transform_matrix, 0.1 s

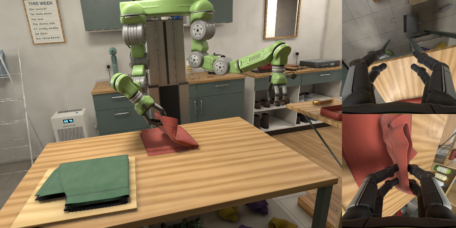R 420 -141 124, 1 62 -79, -5 78 62, 3, tips 18 -5 146, 18 13 147, -18 14 147, -18 -6 145. L 420 464 149, 0 0 -100, 97 -26 0, 60, tips 18 38 147, 18 -38 147, -18 -38 147, -18 38 147. Base. Camera 1427 -286 488, -93 18 -31, 21 98 -7
right matrix: -0.998 -0.055 0.006 0.420 -0.039 0.784 0.619 -0.141 -0.039 0.618 -0.785 0.124; gripper: 0.003; thumb: 0.018 -0.005 0.146; index: 0.018 0.013 0.147; middle: -0.018 0.014 0.147; ring: -0.018 -0.006 0.145
left matrix: 0.258 0.966 0.002 0.420 0.966 -0.258 -0.004 0.464 -0.003 0.003 -1.000 0.149; gripper: 0.060; thumb: 0.018 0.038 0.147; index: 0.018 -0.038 0.147; middle: -0.018 -0.038 0.147; ring: -0.018 0.038 0.147
base: 0.000 0.000 0.000

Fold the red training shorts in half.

right matrix: -0.999 -0.052 0.002 0.420 -0.038 0.747 0.664 -0.158 -0.036 0.663 -0.748 0.104; gripper: 0.000; thumb: 0.018 0.017 0.133; index: 0.018 -0.022 0.126; middle: -0.018 -0.022 0.126; ring: -0.018 0.024 0.126
left matrix: 0.258 0.966 0.003 0.420 0.966 -0.258 -0.004 0.464 -0.003 0.004 -1.000 0.149; thumb: 0.018 0.037 0.147; index: 0.018 -0.037 0.147; middle: -0.018 -0.037 0.147
